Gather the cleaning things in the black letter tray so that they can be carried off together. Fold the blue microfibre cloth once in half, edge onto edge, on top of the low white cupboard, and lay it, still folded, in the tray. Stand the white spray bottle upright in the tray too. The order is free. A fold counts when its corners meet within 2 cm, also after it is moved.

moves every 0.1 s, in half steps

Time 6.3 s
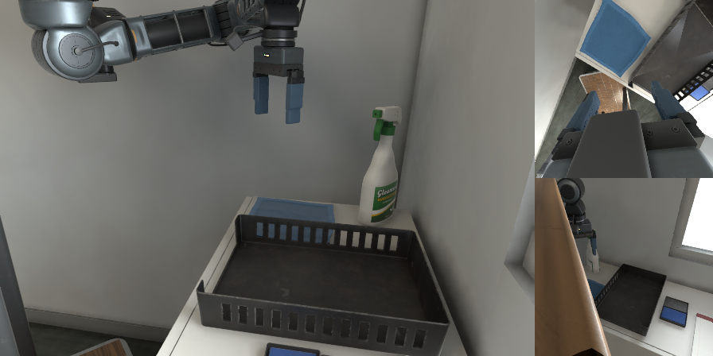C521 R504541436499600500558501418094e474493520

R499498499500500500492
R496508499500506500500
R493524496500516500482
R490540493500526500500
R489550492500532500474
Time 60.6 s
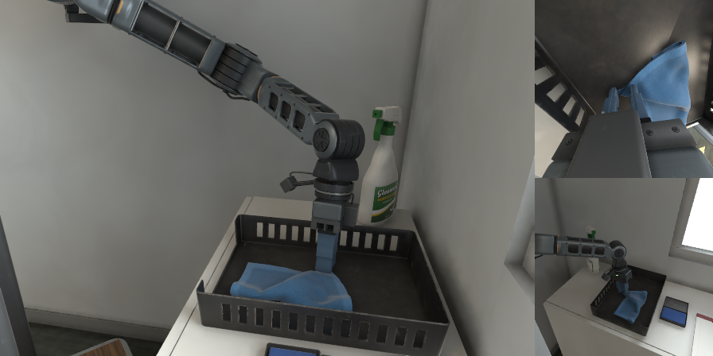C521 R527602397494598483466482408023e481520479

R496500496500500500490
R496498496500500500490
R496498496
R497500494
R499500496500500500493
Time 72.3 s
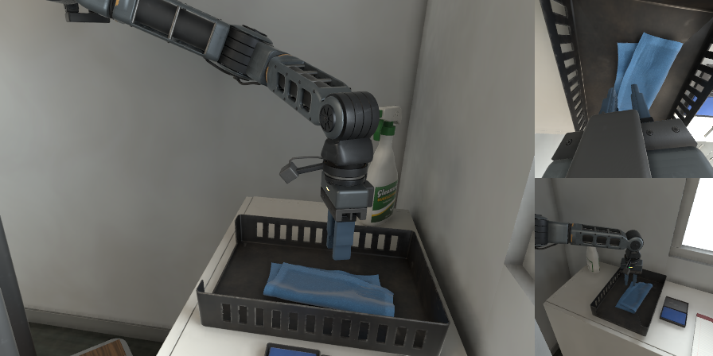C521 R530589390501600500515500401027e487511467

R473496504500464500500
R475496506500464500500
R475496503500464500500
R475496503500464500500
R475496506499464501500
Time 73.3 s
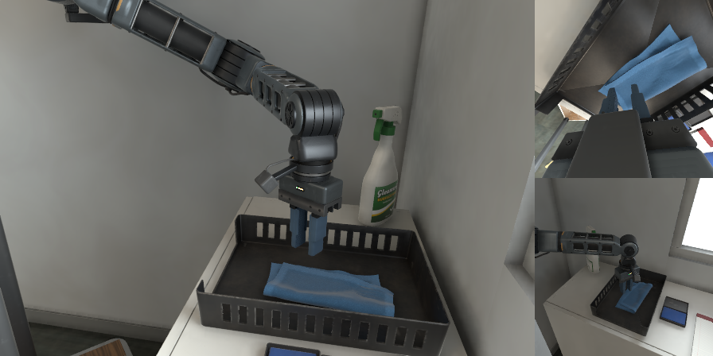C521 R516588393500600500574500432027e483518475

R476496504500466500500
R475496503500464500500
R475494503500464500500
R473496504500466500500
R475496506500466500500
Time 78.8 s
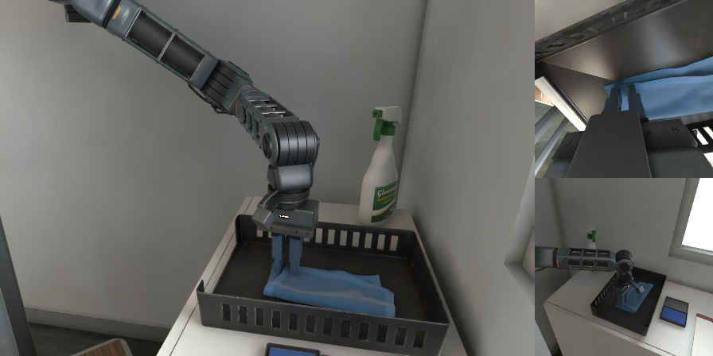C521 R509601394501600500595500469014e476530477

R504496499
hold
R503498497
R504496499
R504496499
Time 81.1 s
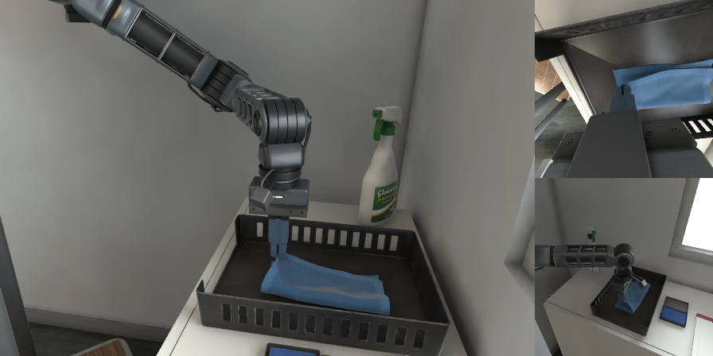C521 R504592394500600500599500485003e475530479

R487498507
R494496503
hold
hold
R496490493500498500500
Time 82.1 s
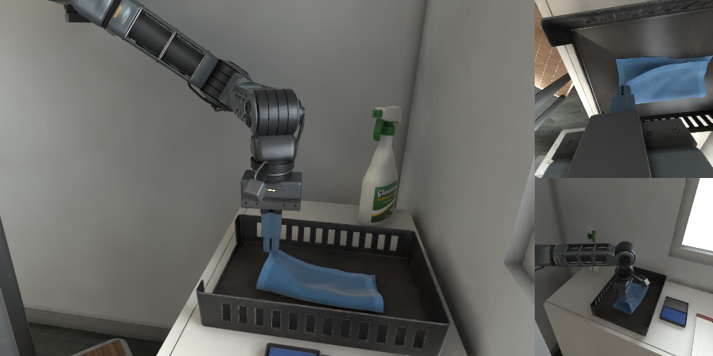C521 R502588392500600500599500489003e475530478

hold
hold
R497508509500502500500
R497518517500506500500
R497524520500508500500
R499526518501510499500
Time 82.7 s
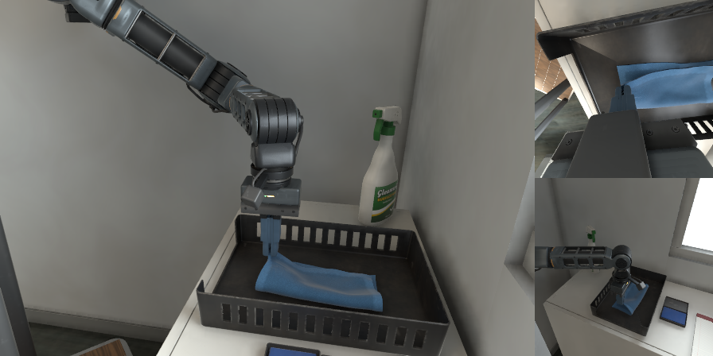C521 R501593395500600500599500485003e474531480

R499524513501508499500
R499522510500508500500
R497520509500508500500
R499518507499506499500
R499510504
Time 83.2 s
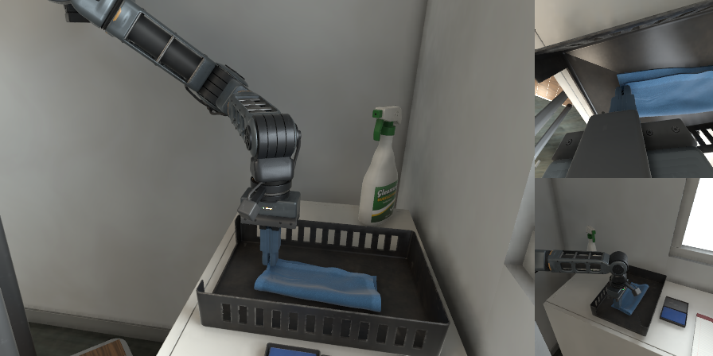C521 R501599398501600500598499478003e473532482

R499502501500502500521e494508500
hold
hold
hold
hold
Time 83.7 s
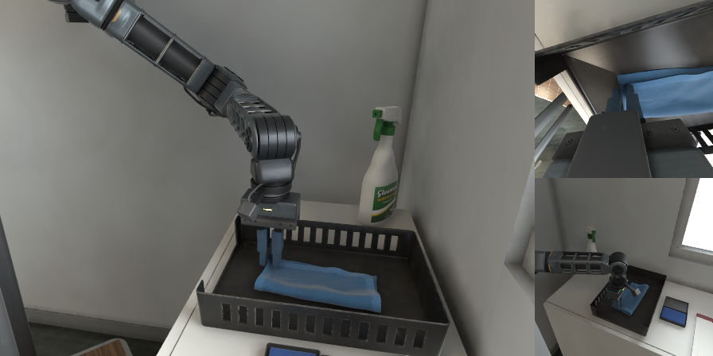C521 R501600398500600500597500477017e472534482

hold
hold
hold
R497496500
R494496500
R490496501
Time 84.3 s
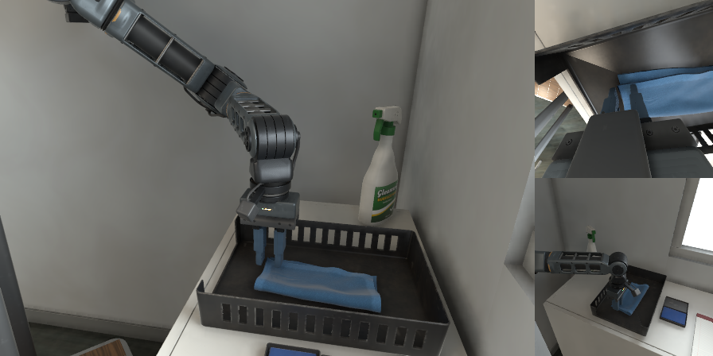C521 R501599398500600500597500477024e472534482

R489496503
R489492503500500500503
R490478501
R494460500500500500510
R509442503500504500500
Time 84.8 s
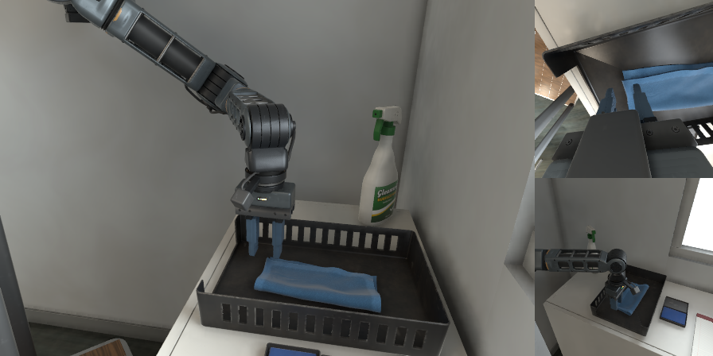C521 R499594398500600500597500477034e472532484

R521430507500508500512
R535430510500512500500
R543436511500514500508e523462503
R535452510500512500500
R524468507500508500500
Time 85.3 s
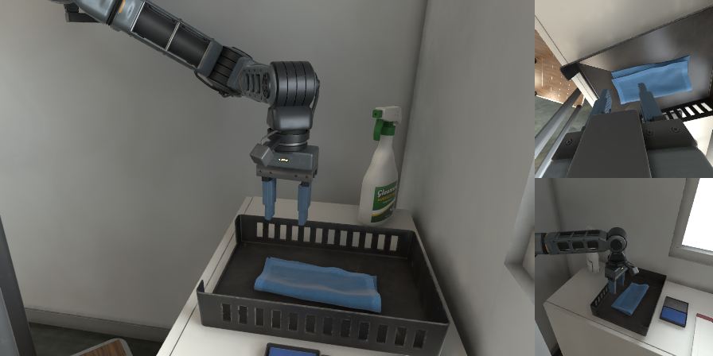C521 R509578401500600500594500467050e478523486

R513482504
hold
hold
hold
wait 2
R497498500
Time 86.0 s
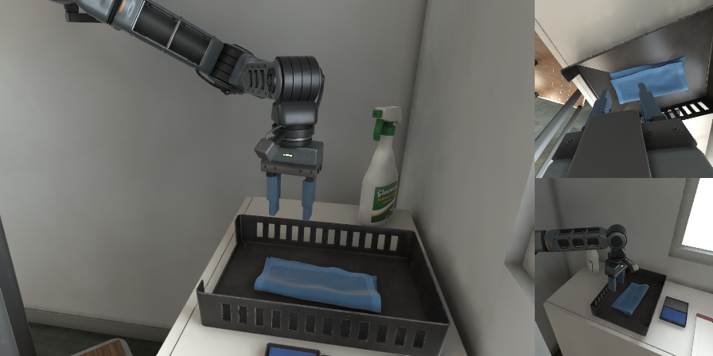C521 R510577402500600500594500466050e479521486

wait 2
R499498499
hold
R506490506503504497500
R516474518506506497500
R530456532508510494505
R546438545514516491500
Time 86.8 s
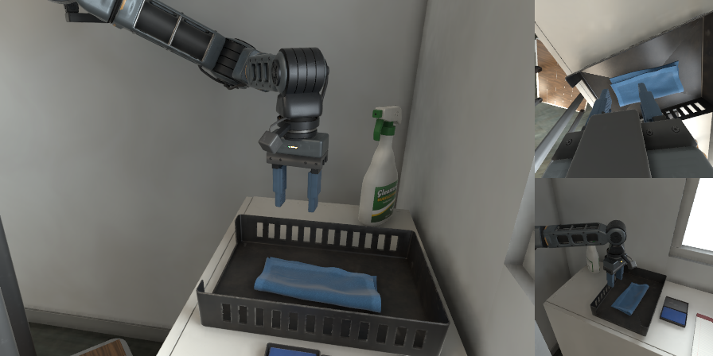C521 R514573405503600504592499462050e481517487

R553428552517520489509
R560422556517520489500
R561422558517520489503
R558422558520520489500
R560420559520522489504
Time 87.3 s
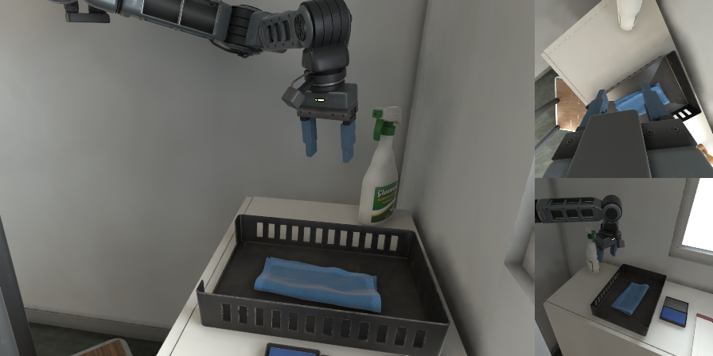C521 R530553421515597518583497445062e486497493

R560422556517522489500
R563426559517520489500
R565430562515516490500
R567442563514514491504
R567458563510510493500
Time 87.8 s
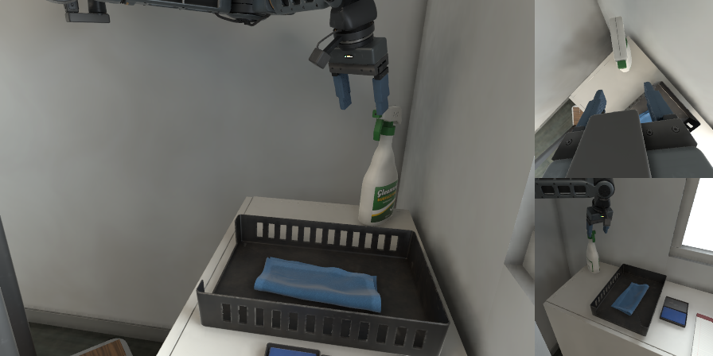C521 R549535438528592528572500430070e487479499

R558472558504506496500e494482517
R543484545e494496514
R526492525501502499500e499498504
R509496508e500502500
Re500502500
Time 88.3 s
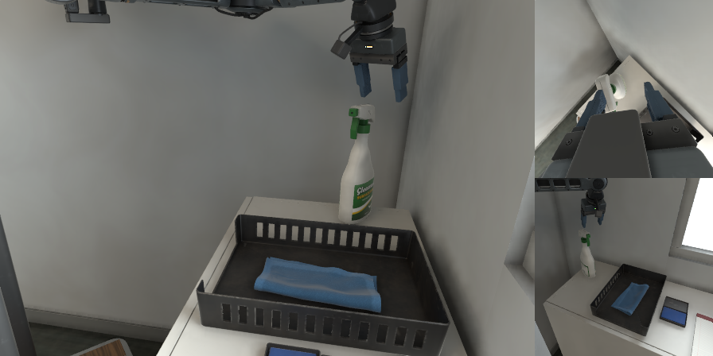C521 R559531448530591530569500428070e486477501

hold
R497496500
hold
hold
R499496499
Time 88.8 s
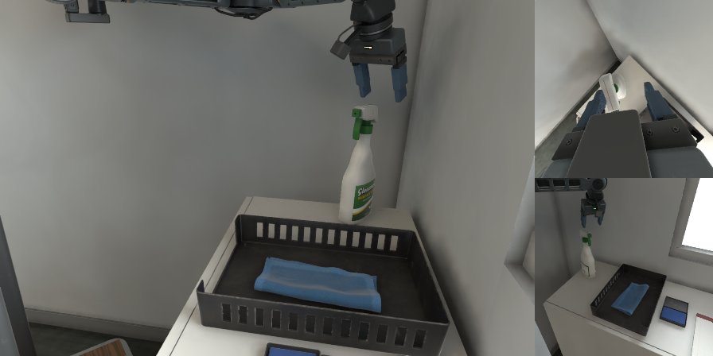C521 R559531448530591530569500428070e486477502

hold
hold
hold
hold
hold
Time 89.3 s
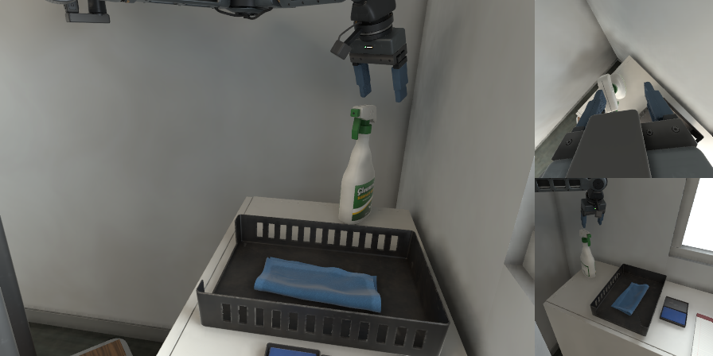C521 R559531448530591530569500428070e486477501

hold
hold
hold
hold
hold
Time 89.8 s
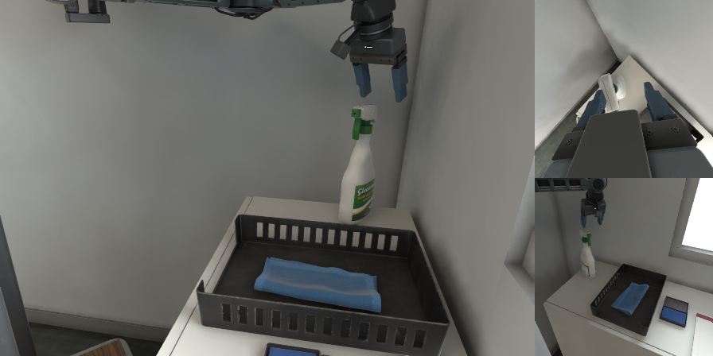C521 R559531448530591530569500428070e486477501

hold
hold
R483496497500494500500
R466496495500490500500
R450496490500484500500
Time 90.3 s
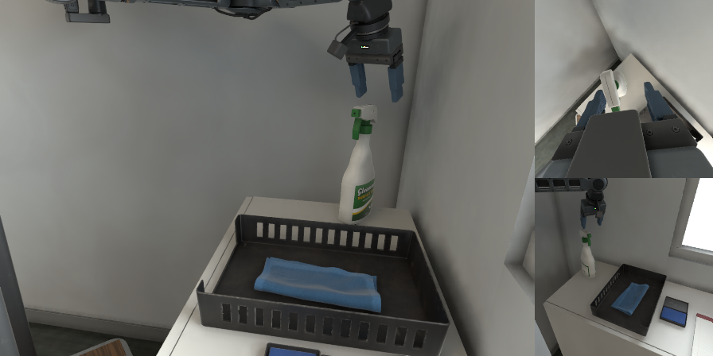C521 R557531447530591530571500430070e486477502

R445496490500482500500e499492504
R449496492500484500500
R463496495500488500500e500468503
R480498497
R493496499
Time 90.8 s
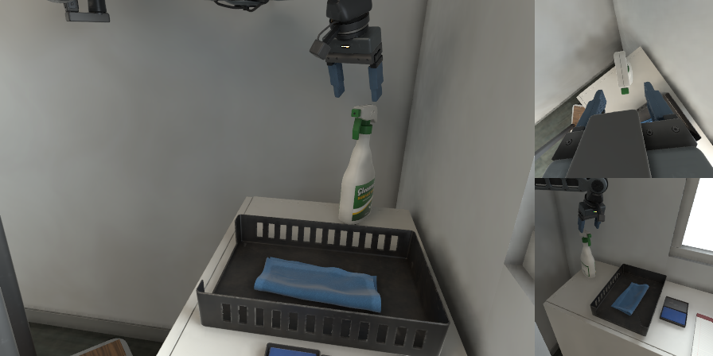C521 R545531445526590534580500440070e486472503

hold
hold
R504512507500500500497
R511528517
R517542525
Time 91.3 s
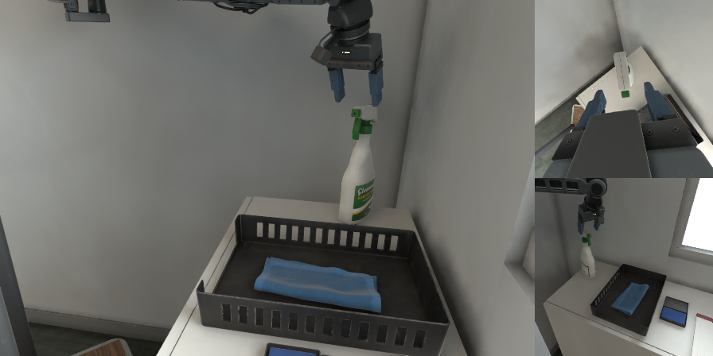C521 R547535447525591534580500440070e485474504

R519550530
R519554532500500500493
R520552531499500499493
R517542525
R511528517
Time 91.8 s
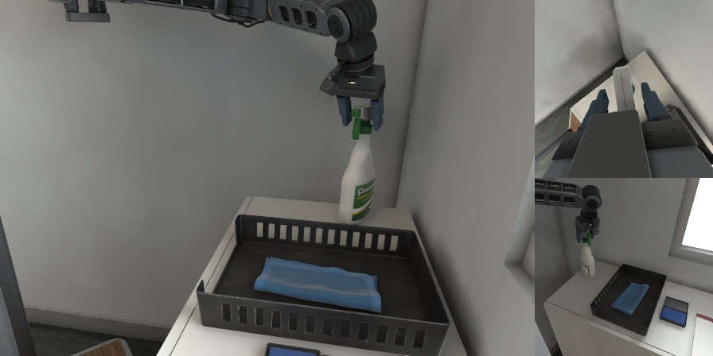C521 R552549455525591534580500440060e484481506

R504514510
hold
hold
R499496499501500499460
R499496499501500499460
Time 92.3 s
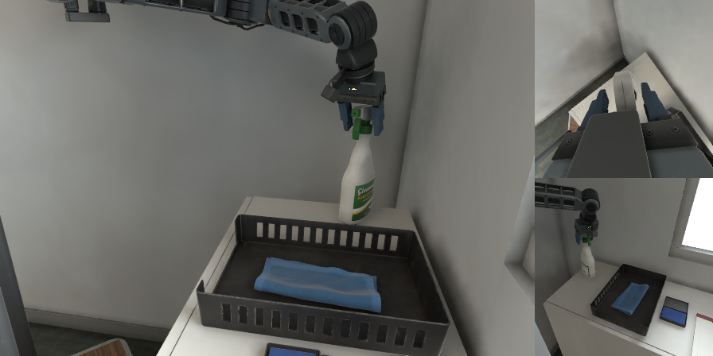C521 R553551457526590534580500440060e483482507

R497496497500500500460
hold
R499496499500500500460
R499496499500500500460
R497496500500500500460
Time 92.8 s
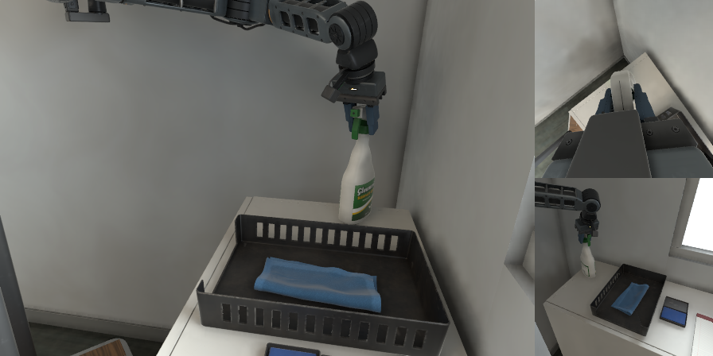C521 R553551456526590534580500440033e483482506

hold
hold
hold
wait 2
R497476500
R497452500
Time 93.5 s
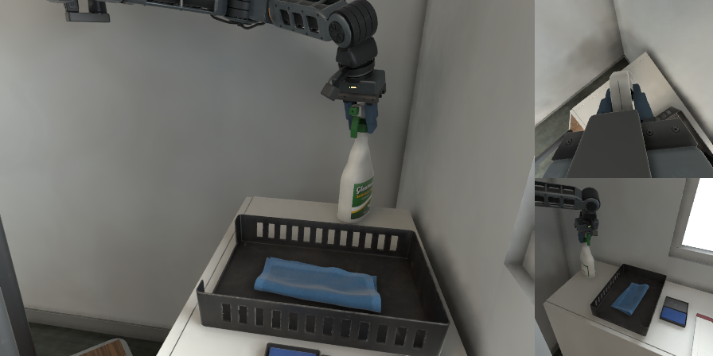C521 R553549457525591534580500440033e483482507

R500422497
R499406493501502499500
R497408477501512499500
R494422460500522497500e503468494
R494448443500530497500e504484490
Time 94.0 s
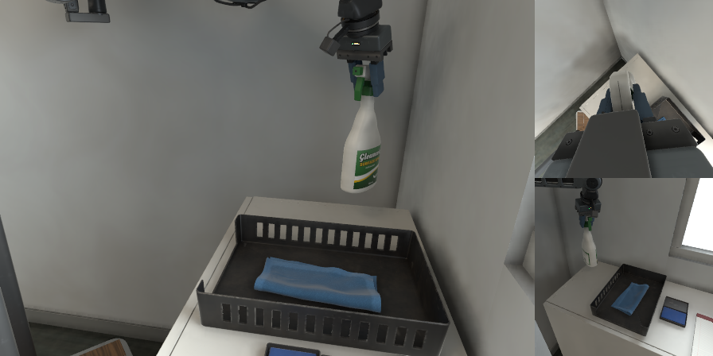C521 R553529450529591531573500431033e484470506

R494472438501534499500e507490484
R495486434501536499500e510494479
R494492435500536500500e508494480
R494494435500536500500
R494492435501536499500
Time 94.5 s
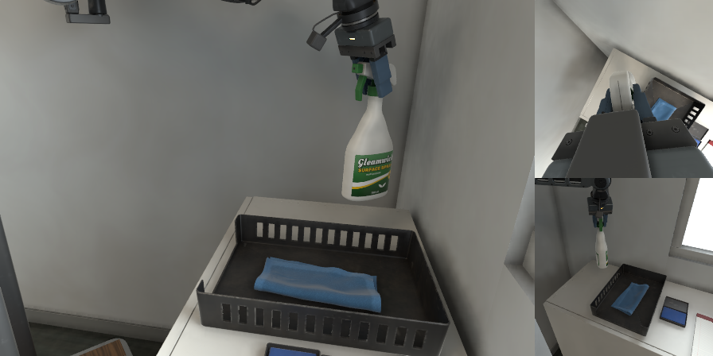C521 R552528433538591519545500411033e486469501

R493492436501536499500
R490492434500538500500
R491492435500536500500
R492492434501536499500
R491492435501536499500
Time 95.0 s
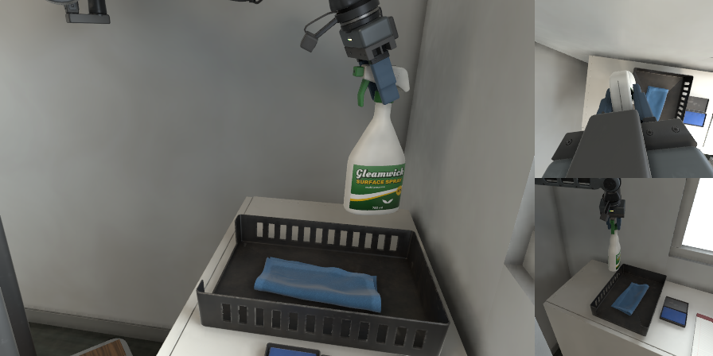C521 R551528415542590505512500401033e489468494

R491492435500536500500
R491496435500536500500
R491502438500534500500
R493514459500524500500
R494522480501512499500
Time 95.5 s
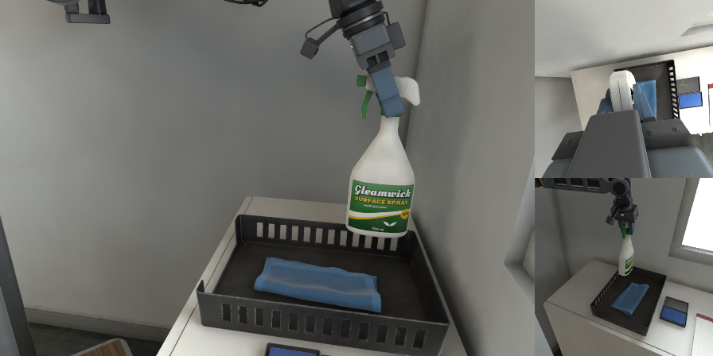C521 R550531400542591493484500401033e491470487

R496514496501504499500
hold
hold
hold
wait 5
R500510506
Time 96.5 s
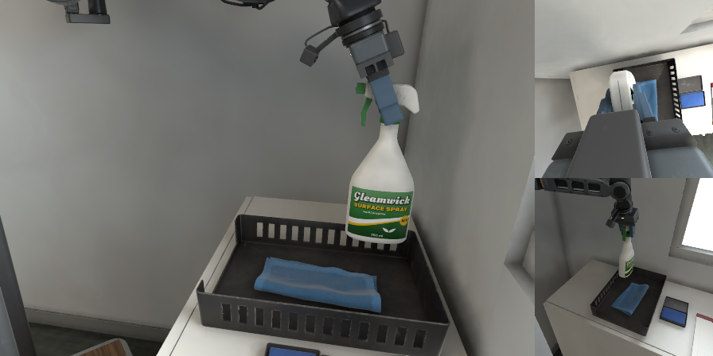C521 R549533400542591493483501402033e491472487

R504532510
R504550510e497544506
R500552503e499546499
R497544500e499528499
R497528500
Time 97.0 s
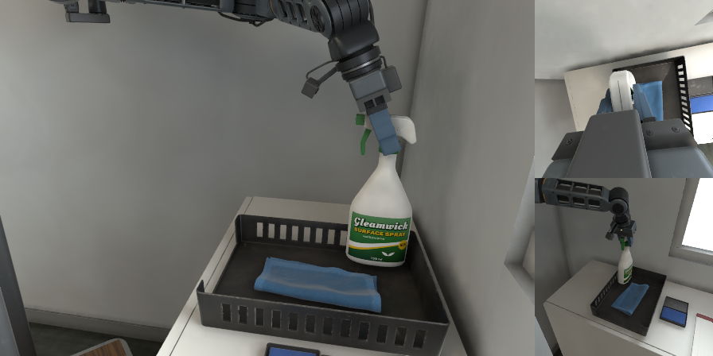C521 R551547401542591493483501402033e491481487

R496516501
R496512501
hold
hold
R497492500
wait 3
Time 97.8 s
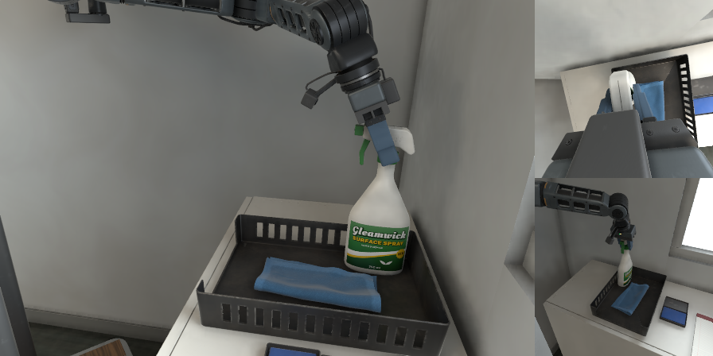C521 R551550401542591493483501402033e491482487

hold
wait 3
R497496500500500500517
hold
hold
hold
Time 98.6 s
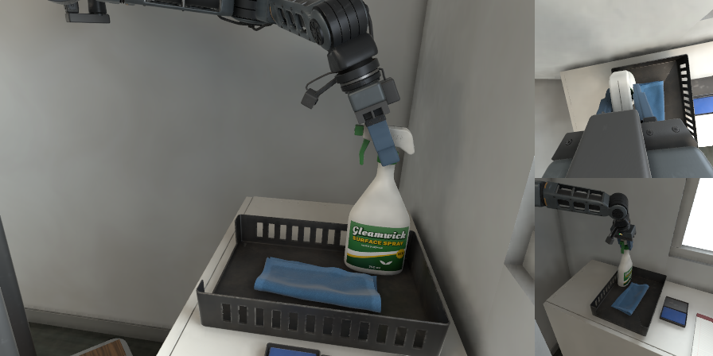C521 R551550401542591493483500402033e491482487

hold
hold
R494494500500500500504
R486480503
R475462506500500500509
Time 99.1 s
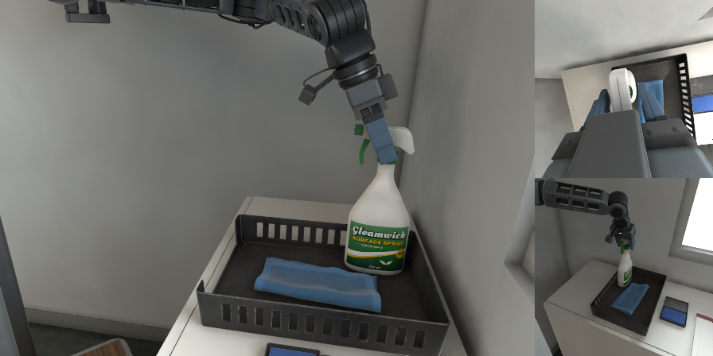C521 R549548402542591493483500402058e491482488

R463442506
R452428506500500500512
R448424507
R441432509501500504509
R421454509501500510500
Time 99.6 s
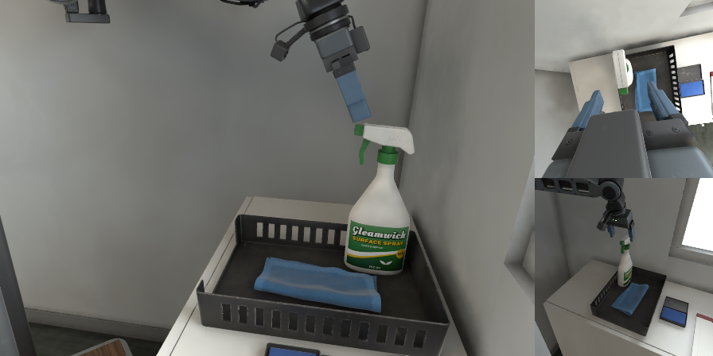C521 R536530404540591493483500402080e489471494

R401480509503500517500e493490518
R393508509504500521500e496512513
R393532506504500524500
R397552505504500524500
R407566503506500523500
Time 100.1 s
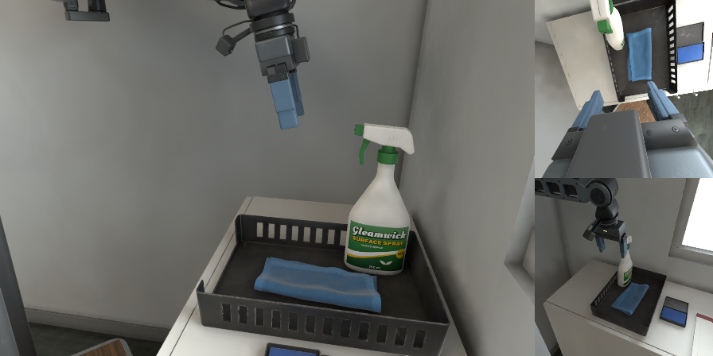C521 R508538406522597497482501402080e488473497

R422578499503500520500
R435588498503500517500
R441592498502500516500
R443590498503500514500
R445588499503500514500e494564489
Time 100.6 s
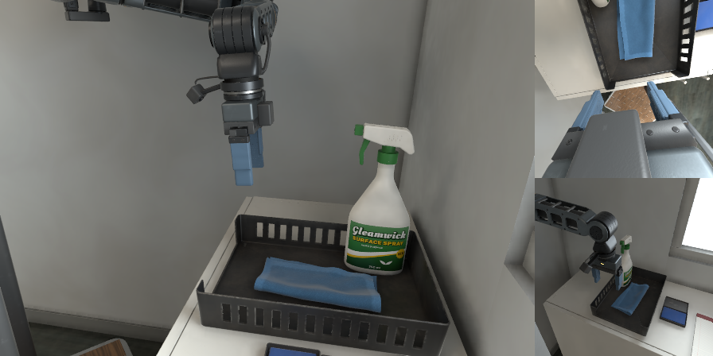C521 R493560405508600499483500402080e488488495

R450580499501500513500e491562492
R462560499501500510500
R475538497501500507500
R487518499
hold
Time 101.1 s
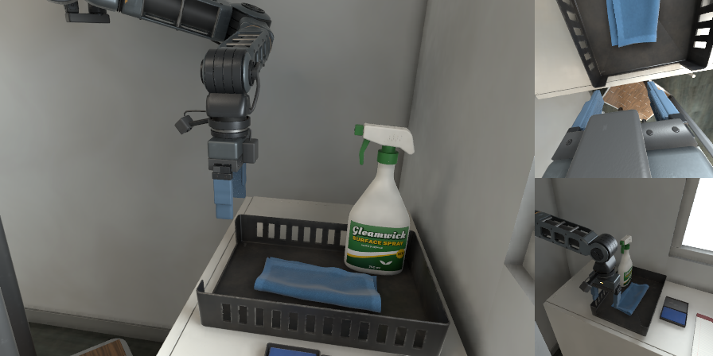C521 R484575405500600500483500402080e486498493

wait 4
R500496497
hold
R499498499
R497498500
hold
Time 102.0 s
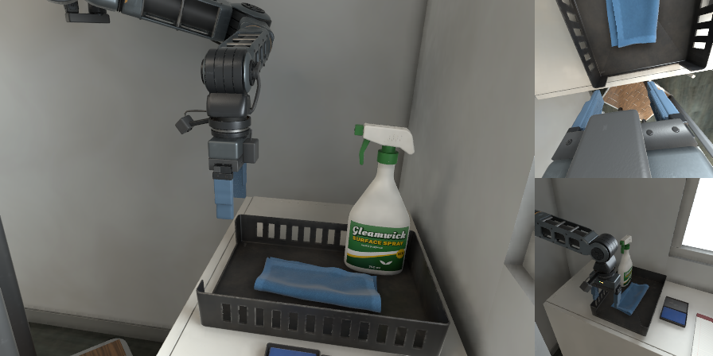C521 R484575405500600500483500402080e486498493

R500500497
R511508491497502500500
R524518484494506500497
R539532477490508501500
R551542469489510503500
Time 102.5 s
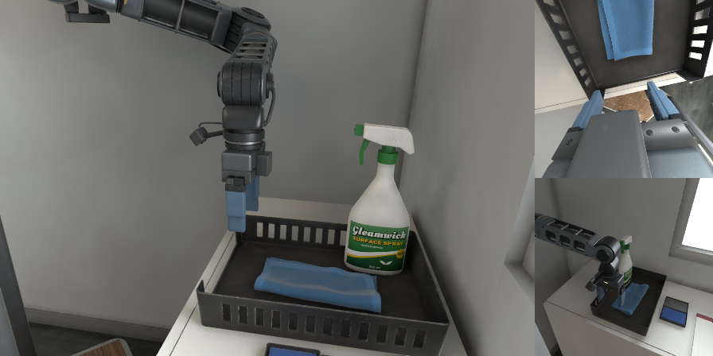C521 R491581401499600495478495403080e486501491

R556548466487512501500
R555552464487512501500
R539554474490508501500e491540480
R523550486494504500500e490538487
R508538494
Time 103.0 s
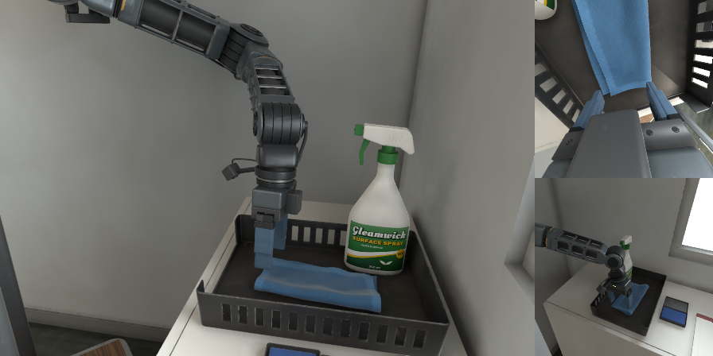C521 R502596394496599487471487405077e485510486

R501528499
R497520500
R499514501
hold
hold
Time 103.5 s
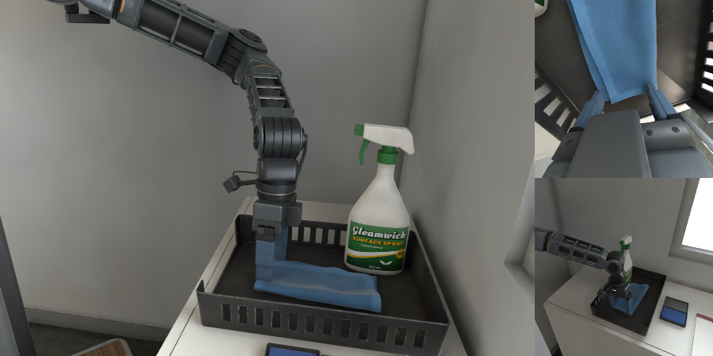C521 R502600394496599487471487405077e484513485

hold
R499498499497500500500
R499498499496500501495
R497498500
hold
hold
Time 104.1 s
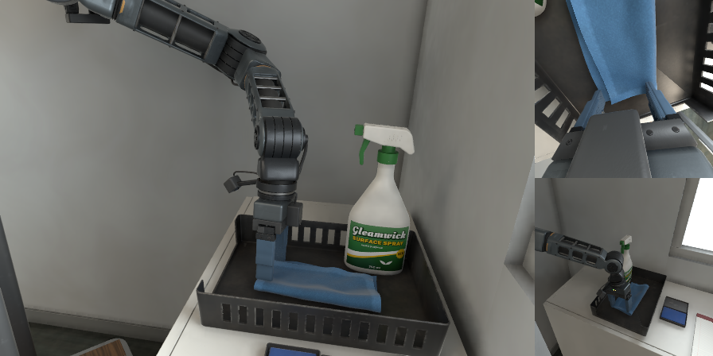C521 R502600394496599485471485405072e483513485

hold
hold
R497498500500500500496
R499498501
R500498503500500500496
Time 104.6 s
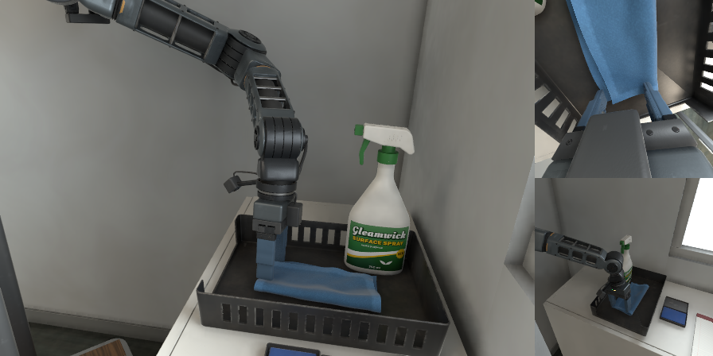C521 R502601395496599485471485405065e483513486

R501496504
R499496504
R499498504
R499498504
hold
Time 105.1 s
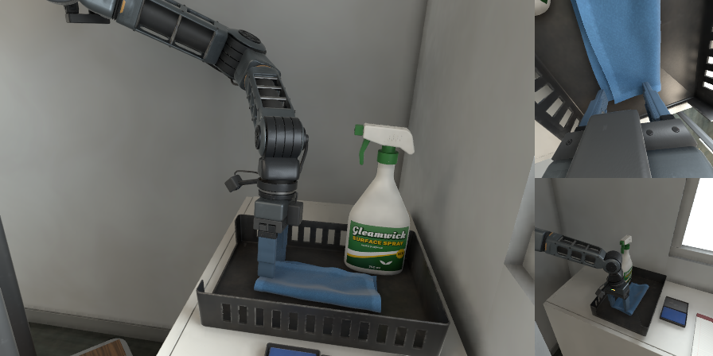C521 R502601396496599485471485405064e483513487

hold
hold
R500492500497500500508
R500486500497500500520
R497482497
R496482490503500500530
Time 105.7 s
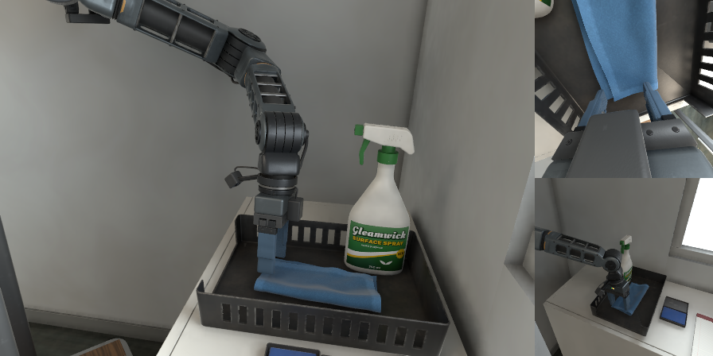C521 R502598395495599484471484406071e483512488

R494488489507500499500
R496492490508500497500
R496496490507500496500
R496498493
R496498496503500500500
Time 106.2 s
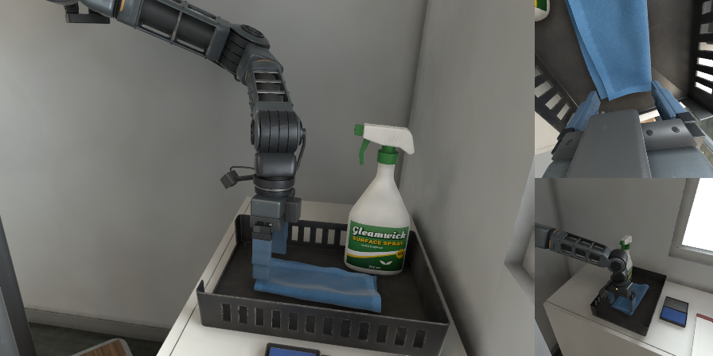C521 R501597393497599490471490405094e485510483

hold
R499496499
hold
hold
R496506496503500497500
R496514493506500497500
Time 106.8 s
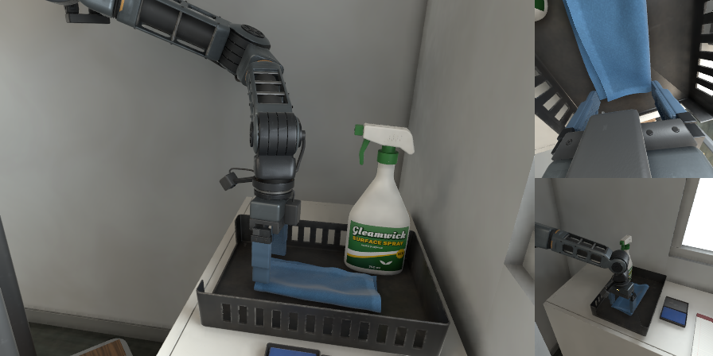C521 R501598392498600491471491405094e486510481

R497516494508500497500
R499512499507500499500
R499506499504500499500
R497502500
hold
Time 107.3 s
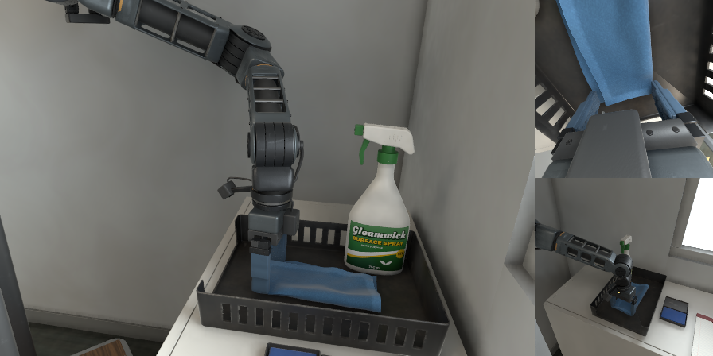C521 R501601392499600496471496404094e486511477

hold
R499496499500500500494
hold
hold
hold
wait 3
